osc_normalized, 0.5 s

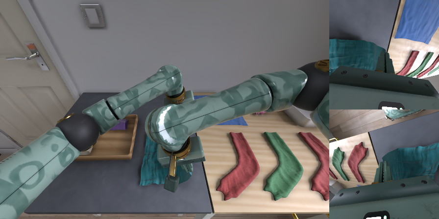R 373 -72 101, 2 -32 -95, -2 95 -32, 2. L 585 -87 100, 7 -34 -94, -2 -94 34, 2. Base. Head 0 42. Camera 193 0 500, 74 0 -67, 0 -100 0

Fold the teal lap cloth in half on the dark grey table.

[0.006, -0.195, -0.181, -0.070, 0.001, 0.000, 1.00, 0.009, -0.191, -0.178, -0.043, 0.042, -0.015, 1.00, 0.000, 0.000, 0.000, 0.000, 0.000]
